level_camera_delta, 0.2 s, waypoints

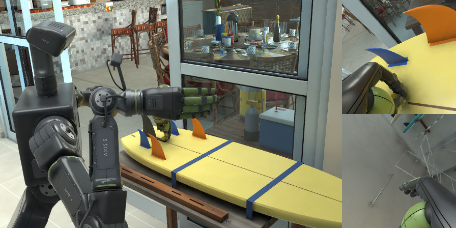R 45 275 931, 73 13 67, 69 -11 -72, 96, tips 15 -12 123, 21 106 124, 4 106 125, -13 107 122, -28 104 102. L -60 787 1865, 2 100 0, -19 1 -98, 0, tips 15 -43 121, 23 -49 122, 7 -65 126, -10 -43 56, -22 -42 51. Base. Camera 1630, -2 33 94, 100 5 0

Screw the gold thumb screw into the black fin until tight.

R499500500500500500500 L495501501500499501501t506464477i496513493m498529486r500500500l500500501 B500500500
